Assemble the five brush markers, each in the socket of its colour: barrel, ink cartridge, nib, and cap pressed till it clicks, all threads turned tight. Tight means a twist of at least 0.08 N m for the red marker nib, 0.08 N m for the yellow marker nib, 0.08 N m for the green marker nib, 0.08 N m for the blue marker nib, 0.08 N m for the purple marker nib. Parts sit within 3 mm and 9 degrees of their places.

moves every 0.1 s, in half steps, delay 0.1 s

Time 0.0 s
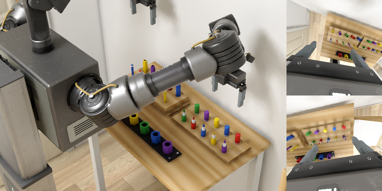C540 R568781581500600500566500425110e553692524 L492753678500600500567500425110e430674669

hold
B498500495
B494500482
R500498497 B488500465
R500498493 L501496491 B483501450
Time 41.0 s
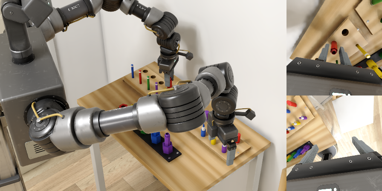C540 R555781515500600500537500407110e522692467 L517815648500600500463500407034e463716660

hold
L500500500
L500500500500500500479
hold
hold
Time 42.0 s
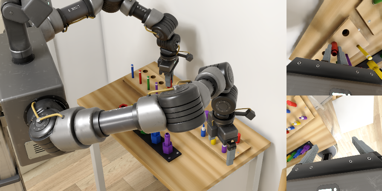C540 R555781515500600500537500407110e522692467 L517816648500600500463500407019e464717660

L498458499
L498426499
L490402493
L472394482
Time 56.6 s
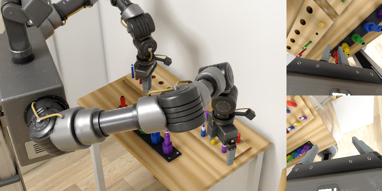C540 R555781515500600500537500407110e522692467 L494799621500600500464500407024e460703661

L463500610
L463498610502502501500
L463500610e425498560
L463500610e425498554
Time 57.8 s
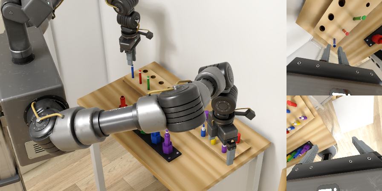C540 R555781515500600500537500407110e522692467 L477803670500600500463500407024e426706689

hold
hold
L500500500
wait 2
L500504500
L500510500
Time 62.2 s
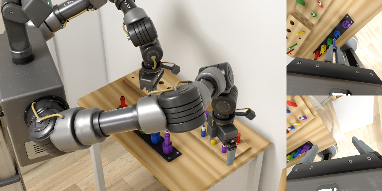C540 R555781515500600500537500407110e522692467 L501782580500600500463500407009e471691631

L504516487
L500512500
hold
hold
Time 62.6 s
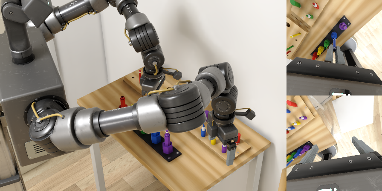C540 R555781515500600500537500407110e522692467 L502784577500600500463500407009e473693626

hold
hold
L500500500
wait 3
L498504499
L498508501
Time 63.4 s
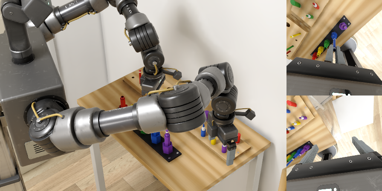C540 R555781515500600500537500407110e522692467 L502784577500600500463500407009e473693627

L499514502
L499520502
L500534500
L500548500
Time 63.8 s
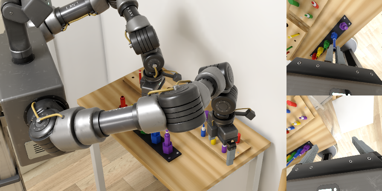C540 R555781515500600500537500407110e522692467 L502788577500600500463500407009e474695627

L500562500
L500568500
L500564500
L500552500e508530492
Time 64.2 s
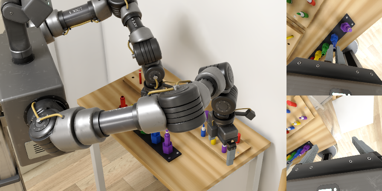C540 R555781515500600500537500407110e522692467 L502801577500600500463500407009e476704626

L498532501e505518497
L498512499e502508501
hold
hold
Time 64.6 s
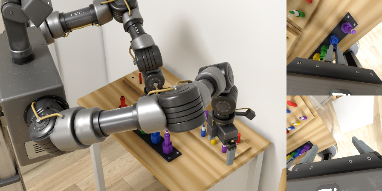C540 R555781515500600500537500407110e522692467 L502806577500600500463500407009e478708626

hold
L500500500500498500515
hold
L500500500500500500500
hold
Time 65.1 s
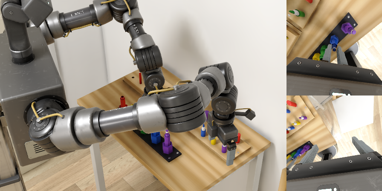C540 R555781515500600500537500407110e522692467 L502806577500600500464500407024e478708626

hold
hold
L500492500
L500480500
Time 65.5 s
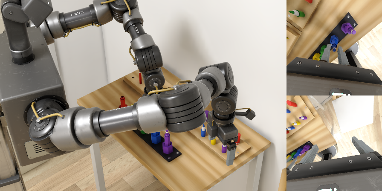C540 R555781515500600500537500407110e522692467 L502806577500600500464500407024e478708626

L499470502
L498466506
L497472524
L494486552
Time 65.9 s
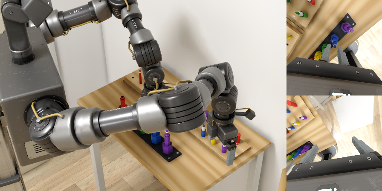C540 R555781515500600500537500407110e522692467 L502800578500600500464500407024e477705627

L491498583e475488568
L487500604
L487500615
L486500617
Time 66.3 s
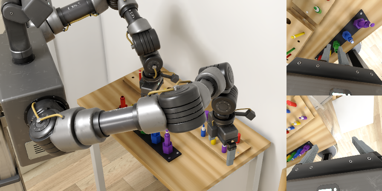C540 R555781515500600500537500407110e522692467 L500799596500600500464500407024e472702639

L487500613
L487500615e450494575
L489500615e447490570
L488498617
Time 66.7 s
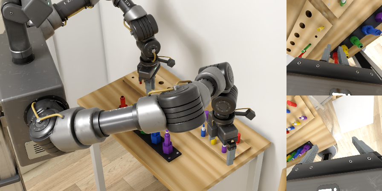C540 R555781515500600500537500407110e522692467 L498800619500600500464500407024e462702657

L487498613
L486500608
L490508589
L494518559
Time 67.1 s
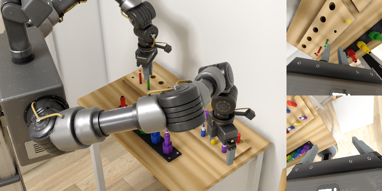C540 R555781515500600500537500407110e522692467 L495799642500600500464500407024e450702671

L498522531
L499514510
L499506502
L500502500
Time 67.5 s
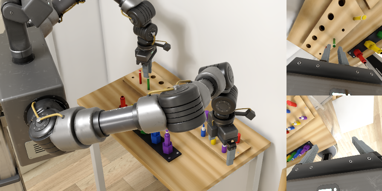C540 R555781515500600500537500407110e522692467 L495803648500600500464500407024e447704675

Le504494495
hold
hold
hold
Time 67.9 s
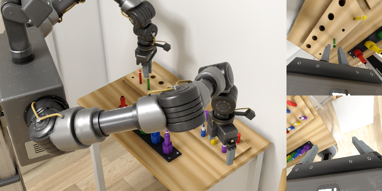C540 R555781515500600500537500407110e522692467 L495803648500600500464500407024e448704674

hold
L500504500
L500508500
L501518498
L502526499
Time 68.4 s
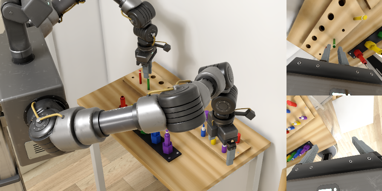C540 R555781515500600500537500407110e522692467 L495804648500600500464500407024e448704674

L502522501
L500514500
L498506499
hold
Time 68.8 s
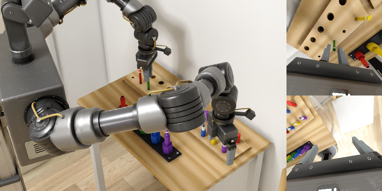C540 R555781515500600500537500407110e522692467 L495808648500600500464500407024e449707674

hold
L500500500500500500484
hold
hold
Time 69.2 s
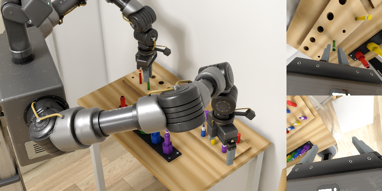C540 R555781515500600500537500407110e522692467 L495809648500600500464500407022e449707674

hold
L500498500
L500488500500500500497
L500474500
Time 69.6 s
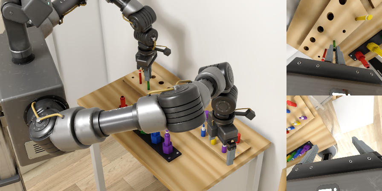C540 R555781515500600500537500407110e522692467 L495808648500600500464500407009e449707674

L501442498
L500412494
L498396477e485430486
L494400453e492430475
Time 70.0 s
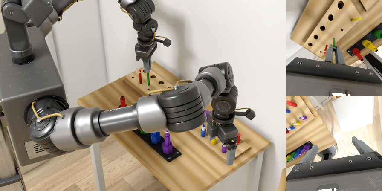C540 R555781515500600500537500407110e522692467 L495795647500600500464500407009e446701674

L495424422e510446465
L493454398e529468456
L495480384e542480447
L495494384e548488441
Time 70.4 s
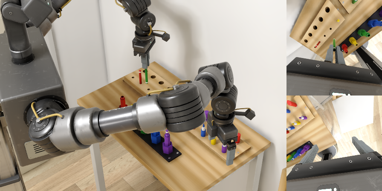C540 R555781515500600500537500407110e522692467 L494781630500600500464500407009e448690668

L492500386e549494437
L491500383e550496433
L493500384e549498429
L495502393e545500427
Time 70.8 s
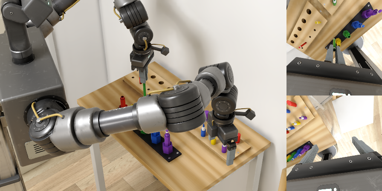C540 R555781515500600500537500407110e522692467 L492781606500600501464500407009e458688654

L495508415e535506441
L497514445e523508461
L499514475
L500512494
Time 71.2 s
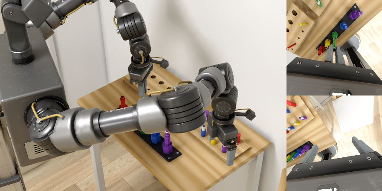C540 R555781515500600500537500407110e522692467 L491783591500600500464500407009e466688642

hold
hold
L500500500
hold
hold
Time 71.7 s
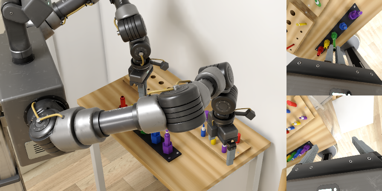C540 R555781515500600500537500407110e522692467 L491784591500600500464500407009e466689641

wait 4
L498502501
L496506501
L498514501
L500522500
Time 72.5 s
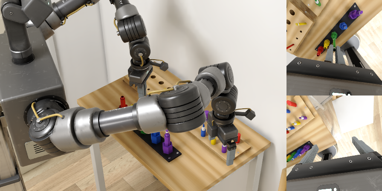C540 R555781515500600500537500407110e522692467 L491785591500600500464500407009e467690641

L500536500
L498548499
L500560500
L500568500
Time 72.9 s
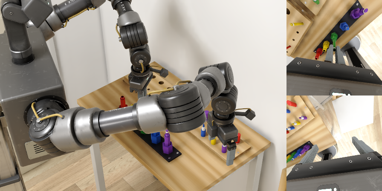C540 R555781515500600500537500407110e522692467 L491793591500600500464500407009e469695641

L500566500
L498554499
L498532499
L500512500
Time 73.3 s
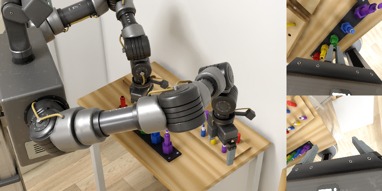C540 R555781515500600500537500407110e522692467 L491806591500600500464500407009e472705641

L500502500
hold
hold
L500502500500500500515
Le500496500
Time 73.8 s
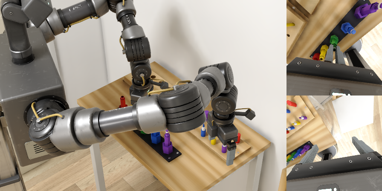C540 R555781515500600500537500407110e522692467 L491806591500600500464500407009e473707641

hold
hold
L500496500
L500486500
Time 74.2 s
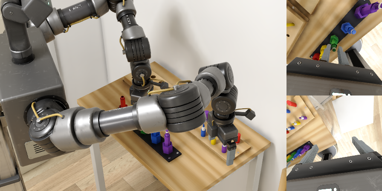C540 R555781515500600500537500407110e522692467 L491807591500600500464500407024e473706640

L499474502
L501466504
L504468509
L518480532
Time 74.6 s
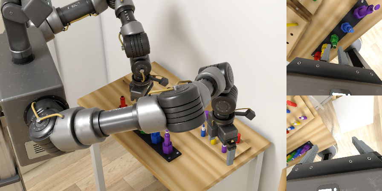C540 R555781515500600500537500407110e522692467 L491801591500600500464500407024e471703641

L533492559
L550498582e478494542
L555500594e476494543
L557500601e479500538
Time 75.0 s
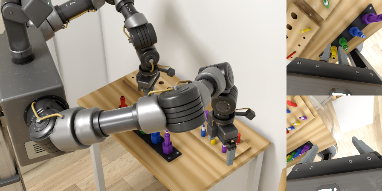C540 R555781515500600500537500407110e522692467 L499799604500600500464500407024e468701647

L556500597e483504531
L551502585e491506518
L541508570
L524516542
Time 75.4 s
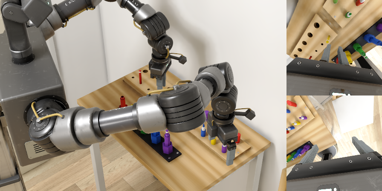C540 R555781515500600500537500407110e522692467 L510800623500600500464500407024e465702653

L510522517
L501516502
hold
hold
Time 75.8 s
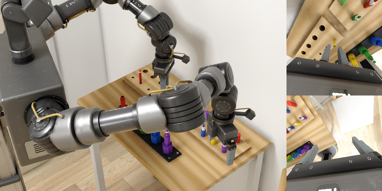C540 R555781515500600500537500407110e522692467 L512803627500600500464500407024e465705654

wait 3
L500500500
hold
hold
L500504500
L502510501
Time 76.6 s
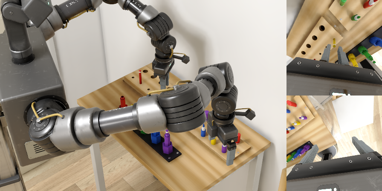C540 R555781515500600500537500407110e522692467 L512803626500600500464500407024e465705654

L502520499
L501526498
L500522500
L499514502
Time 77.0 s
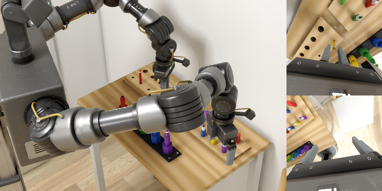C540 R555781515500600500537500407110e522692467 L512808626500600500464500407024e466707654

L500506500
hold
hold
L500500500500500500484
hold
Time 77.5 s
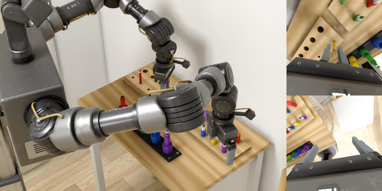C540 R555781515500600500537500407110e522692467 L512809626500600500464500407024e466709654

hold
hold
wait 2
L498498499500500500497
L498488499
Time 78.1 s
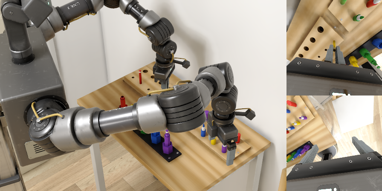C540 R555781515500600500537500407110e522692467 L512809626500600500464500407009e466709654

L499474502
L500442500
L497412497e482436499
L481396486e473422501
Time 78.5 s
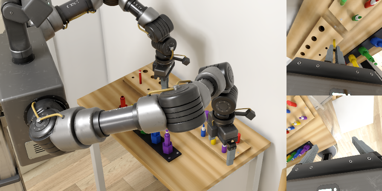C540 R555781515500600500537500407110e522692467 L512803626500600500464500407009e465705654

L460398472e467426505
L436424455e468444512
L416456443e472460513
L405482438e481476509
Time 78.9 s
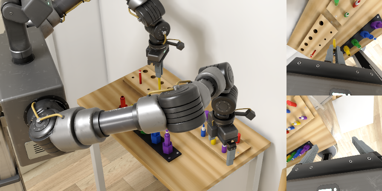C540 R555781515500600500537500407110e522692467 L505783621501600500464500407009e459690655

L404494436e491488504
L413500440e499494498
L429506449e504496493
L457514469e508504492
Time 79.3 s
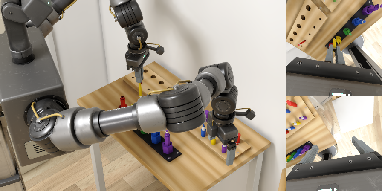C540 R555781515500600500537500407110e522692467 L486781609501600501464501407009e456687656

L479522486e509510496
L493516496
L498508499
hold
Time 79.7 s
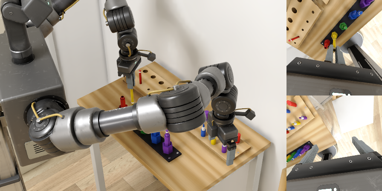C540 R555781515500600500537500407110e522692467 L480784605500600500464500407009e458688655

hold
hold
hold
hold
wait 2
